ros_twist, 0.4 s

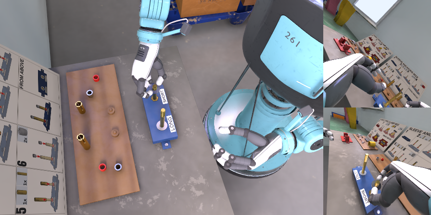R 463 -217 68, -6 37 -93, 99 16 1, 13, tips 17 27 107, 17 65 109, 6 44 68. L 459 9 123, 43 -90 0, -90 -43 0, 31, tips 15 -23 124, 21 -70 125, 4 -70 125. Base. Camera 722 67 720, -32 -32 -89, -74 68 3

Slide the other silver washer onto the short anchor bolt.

right_twist: {linear: {x: 0.000, y: 0.001, z: -0.108}, angular: {x: 0.00, y: 0.00, z: 0.00}}
right_gripper: {position: 0.010}
right_thumb: {thumb_x: 0.000, thumb_y: 0.000, thumb_z: 0.000}
right_index: {index_x: 0.000, index_y: 0.000, index_z: 0.000}
right_middle: {middle_x: 0.000, middle_y: 0.000, middle_z: 0.000}
left_twist: {linear: {x: 0.000, y: 0.000, z: 0.000}, angular: {x: 0.00, y: 0.00, z: 0.00}}
left_gripper: {position: 0.032}
left_thumb: {thumb_x: 0.000, thumb_y: 0.000, thumb_z: 0.000}
left_index: {index_x: 0.000, index_y: 0.000, index_z: 0.000}
left_middle: {middle_x: 0.000, middle_y: 0.000, middle_z: 0.000}
cmd_vel: {linear: {x: 0.000, y: 0.000}, angular: {z: 0.000}}
